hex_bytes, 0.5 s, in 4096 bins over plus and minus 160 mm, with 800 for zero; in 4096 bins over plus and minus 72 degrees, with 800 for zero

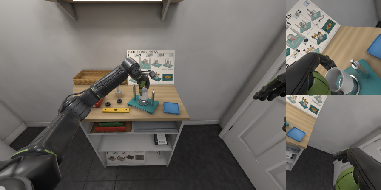R 333 191 192, 0 100 0, 30 0 95, 96, tips 15 -12 123, 21 106 124, 4 106 125, -13 107 122, -28 104 102. L 6 376 547, 0 100 0, -46 0 -89, 53, tips 15 -12 125, 24 -80 125, 7 -80 126, -10 -42 56, -22 -42 51. Camera 494, 0 60 80, 100 0 0

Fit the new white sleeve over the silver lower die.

8008008008008008000008008008008008008008008008008008008008008008007FF81E8C98037EE8009AA800800800800800800800800800800800800800800800
